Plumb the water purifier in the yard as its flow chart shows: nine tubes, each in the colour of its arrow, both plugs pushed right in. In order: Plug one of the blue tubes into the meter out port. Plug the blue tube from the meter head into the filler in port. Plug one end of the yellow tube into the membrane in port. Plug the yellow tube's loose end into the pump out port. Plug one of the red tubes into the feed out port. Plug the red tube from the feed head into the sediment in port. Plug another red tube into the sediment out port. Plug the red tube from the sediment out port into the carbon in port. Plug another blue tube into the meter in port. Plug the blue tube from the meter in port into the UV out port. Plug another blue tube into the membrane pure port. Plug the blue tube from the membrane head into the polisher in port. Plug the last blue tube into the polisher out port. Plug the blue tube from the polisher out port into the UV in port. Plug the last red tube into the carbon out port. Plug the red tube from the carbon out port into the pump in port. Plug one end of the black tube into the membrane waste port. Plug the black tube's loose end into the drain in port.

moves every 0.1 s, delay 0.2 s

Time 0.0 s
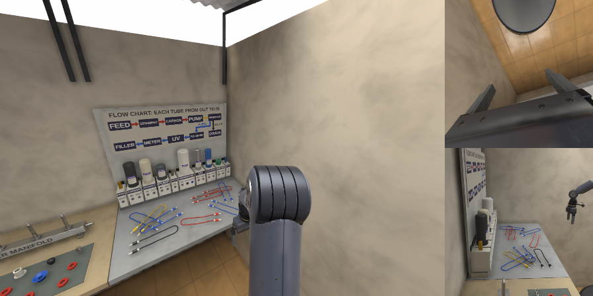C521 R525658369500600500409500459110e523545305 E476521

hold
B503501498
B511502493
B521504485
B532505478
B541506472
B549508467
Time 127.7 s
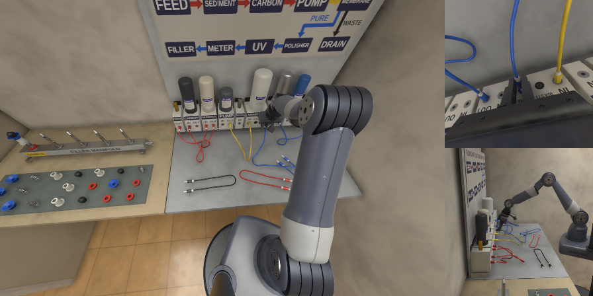C554 R557652397497594535400500491013e552551307 E523554

R500499516
R499499516
R499499518
R499499520505500500500
R499499521
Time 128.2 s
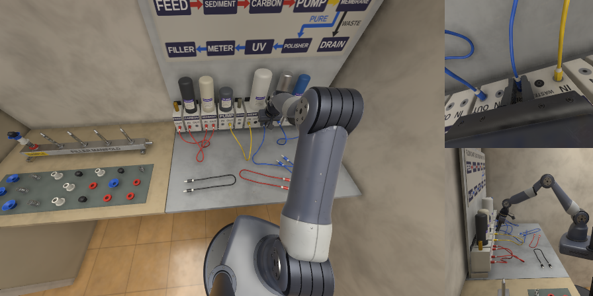C554 R557652400497595532400500491014e552554311 E523554

hold
R499499516
R500499509
R501498502505501500500
R501498500
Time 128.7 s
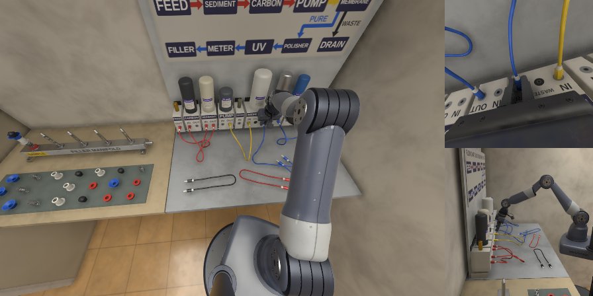C554 R557652401497594533400500491013e552554311 E523554

R501498498
hold
hold
R500498499501500500511
hold
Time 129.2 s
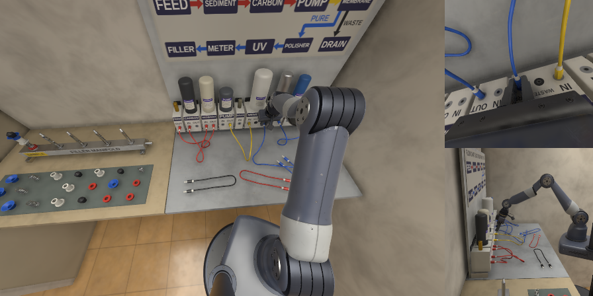C554 R557652400497594535400500491013e552553308 E523554

R501498498
hold
R500499498
R500499494
R501499489
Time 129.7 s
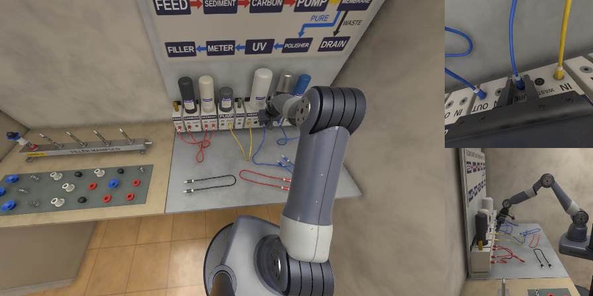C554 R557652400497593535400500491024e552552308 E523554

R501499487
R501500488
R501499493
R501499497
hold
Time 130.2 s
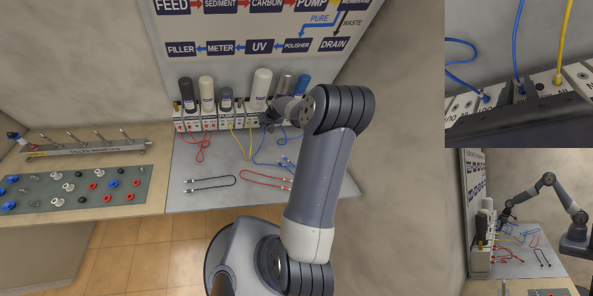C554 R557652395497593536400500491024e552549305 E523554

R500500499500500500476
R500499499
hold
hold
hold
hold
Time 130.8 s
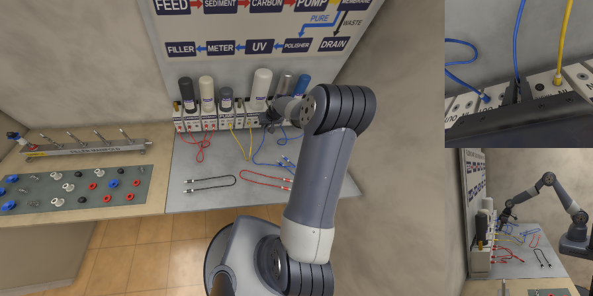C554 R557652395497593536400500491009e552549305 E523554

R500499501
R500499506
R500498511501500500500
R499498515
R499497519504500500500
R499497522
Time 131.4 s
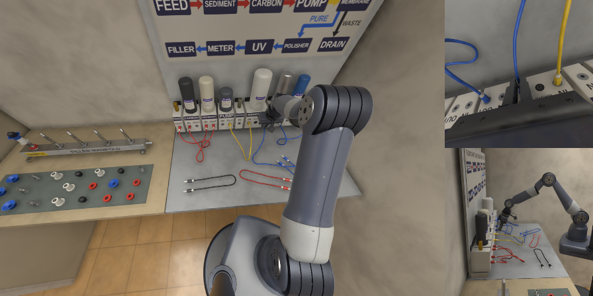C554 R557652396497595532400500491008e552551308 E523554

R500501502500500500500
hold
hold
hold
hold
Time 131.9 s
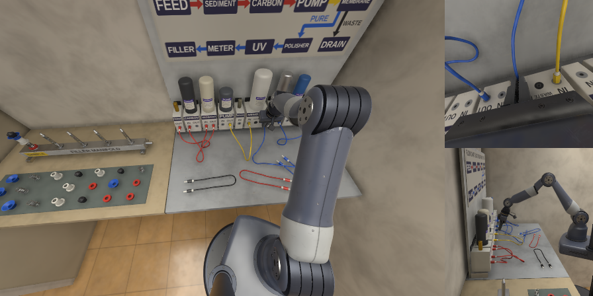C554 R557651396497595531400500491004e552551307 E523554

R500504501
R500503501
R500502500
R500502499
R500501499
R500501499500500500524
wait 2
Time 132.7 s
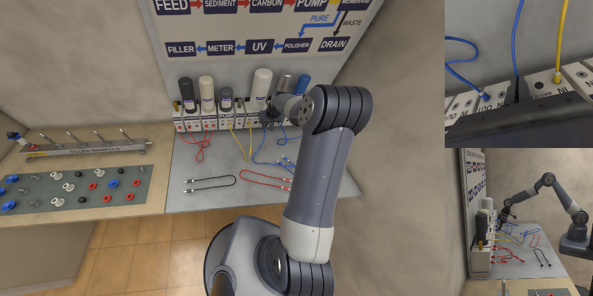C554 R557651396497595532400500491008e552550306 E523554

hold
hold
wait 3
R501501498502500500496
R501503497504500500500
hold
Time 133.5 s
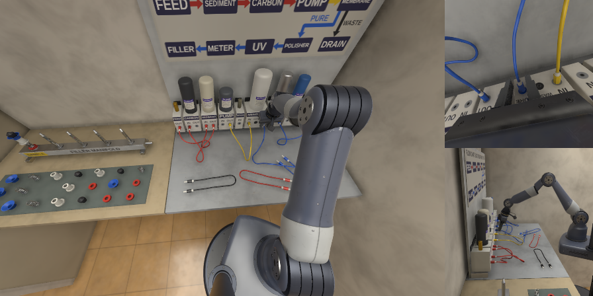C554 R557651396497595532400500491028e552550306 E523554

hold
hold
R500499499500500501476
hold
R501500499
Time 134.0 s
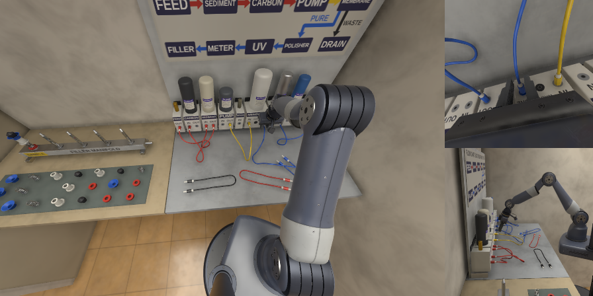C554 R557652395497594535400500491020e552550305 E523554

hold
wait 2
R500500501
R500499504
R500499508501500500500
R499498511
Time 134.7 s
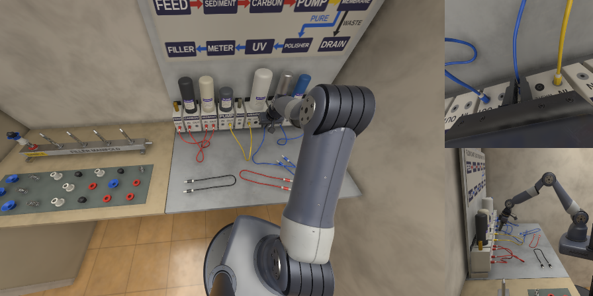C554 R557652395496594535400500491009e552550306 E523554

R499498514
R499498517
R499498519505501500500
hold
R499498514506500500500
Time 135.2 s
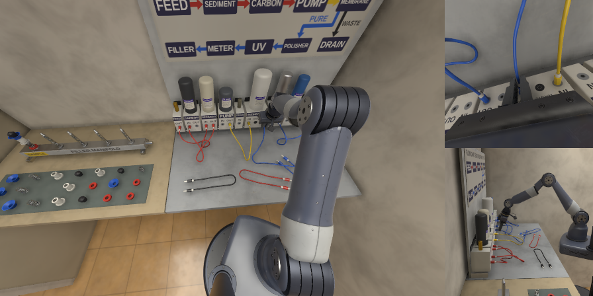C554 R557652397497595531400499491009e552552309 E523554

R500500507505500500500
R500500502
R500500501
R500500500502500500519
hold
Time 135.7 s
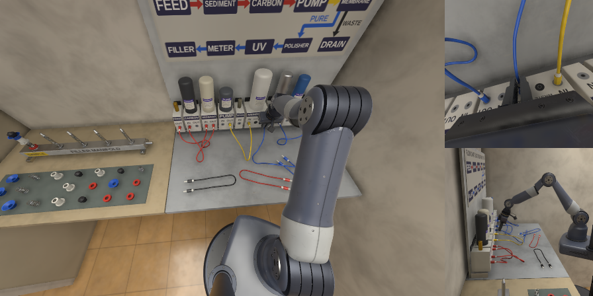C554 R557652396497594535400500491009e552550306 E523554

hold
hold
hold
hold
hold
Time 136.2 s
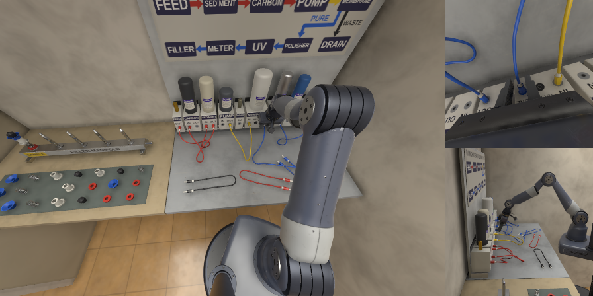C554 R557652396497593536400500491028e552550306 E523554

hold
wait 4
R502487491500502500500
R504474484500505500500
R508470476500513500500
R512474470500522500497
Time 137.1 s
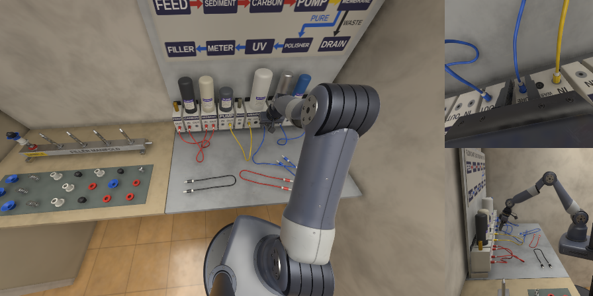C554 R558647392498593536400500495028e552546301 E523554

R516482467500527500500
R519490466499528500500
R522497466499528500500
R524501464500529499500
R525504463500529499500
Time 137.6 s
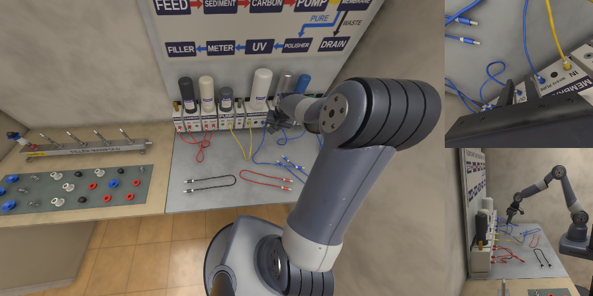C554 R567639375515594532409500542025e551537287 E523554

R526507462500530500500
R528510460499532500500
R528512460499534500500
R527515462500535500500
R526518464500535500500
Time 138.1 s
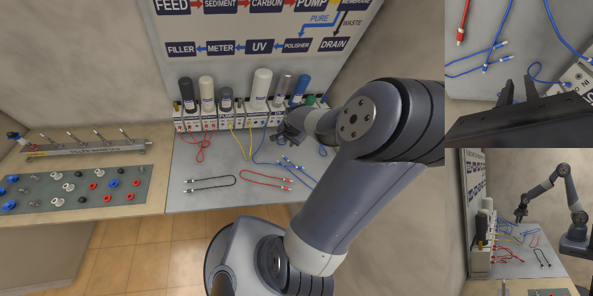C554 R582644355530594518448500585025e553534282 E523554

R523524469500534500500
R519528476500531499500
R513528485499523499500
R507524493500513500500
R503514497
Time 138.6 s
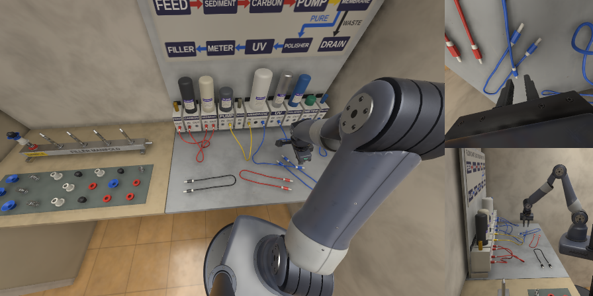C554 R593657340536593498503500600025e558538289 E523554

R501503499500501500500
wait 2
R500500499
hold
R501501499500500502500
R502503500501499506500
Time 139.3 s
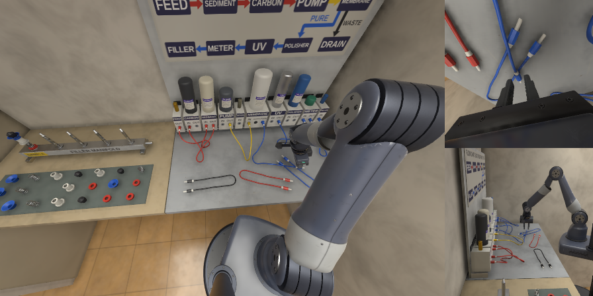C554 R594661340536593497508500600025e559540292 E523554

R504507499501498507500
R505511498
R504513499
R503511499500500501500
R503507499
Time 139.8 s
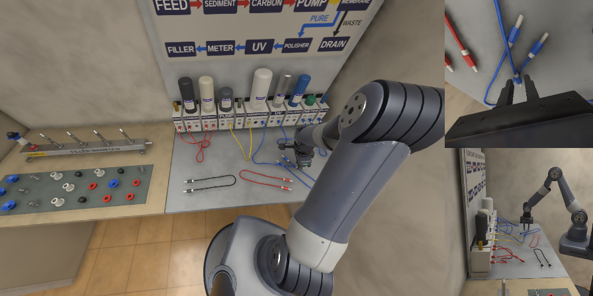C554 R595665340529596498506500600025e563542293 E523554

hold
hold
R500499499500500500475
hold
hold
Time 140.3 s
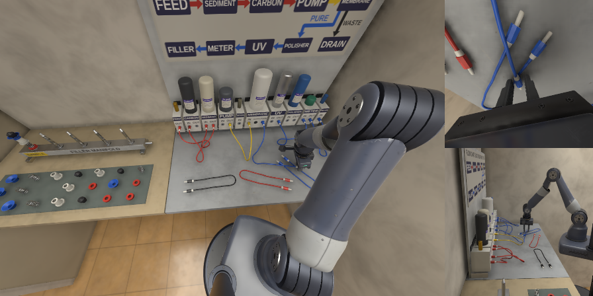C554 R596667339528596498506500600025e564543295 E523554

R500500500
hold
hold
R500499499
hold
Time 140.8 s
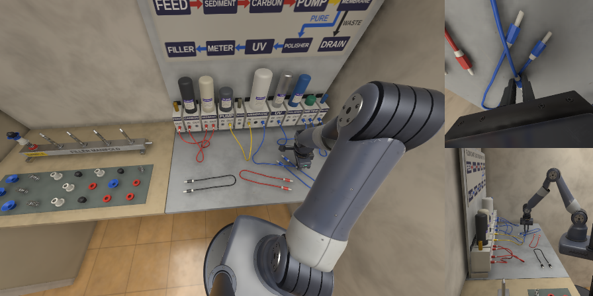C554 R596667340528596498506501600014e564543295 E523554

hold
hold
hold
R500486500500499500500
R500471502500497500500
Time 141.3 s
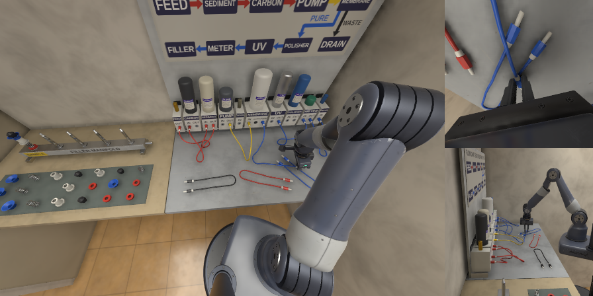C554 R596667340528596498506501600013e564543295 E523554

R500458510501487499500
R500454520501476499500
R499460530500469499500
R499471537500467498500
R499480542501466498500
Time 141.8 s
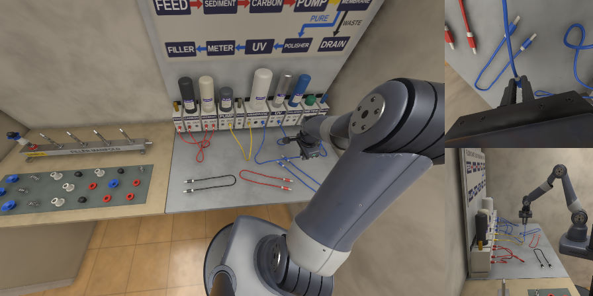C554 R596647348528596507474500597013e559536284 E523554

R499486544501466499500
R499491544501468499500
R499493544502469499500
R498496542502469500500
R499499539502470500500
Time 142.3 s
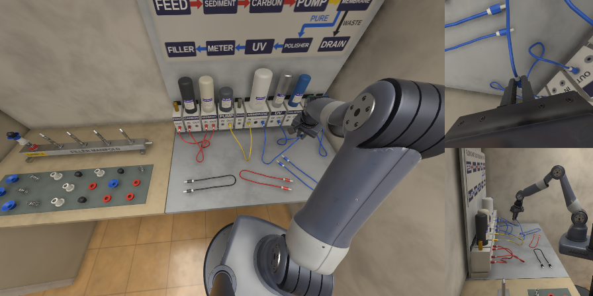C554 R595640372521595524423500563013e561539290 E523554

R499502537502470499500
R499506534502470499500
R499513530502471500500
R500520525502473500500
R499524517501480500500
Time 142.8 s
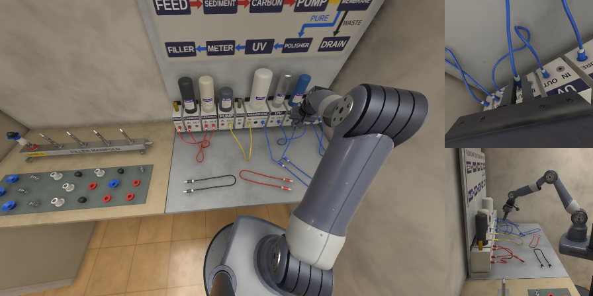C554 R594643392504594534401500512013e567549302 E523554

R499523509501488500500
R500514503
hold
R500499499500500500500
hold
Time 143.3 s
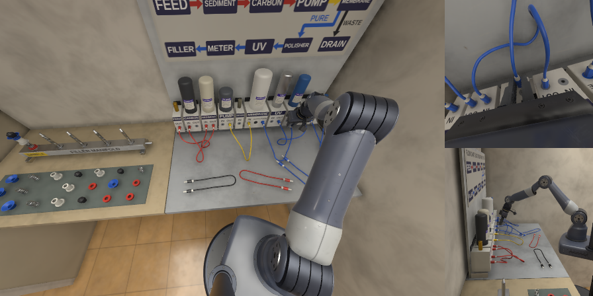C554 R594652398497593536400500492013e570556308 E523554

hold
R500498501
R499497503
R499497505
R499498506
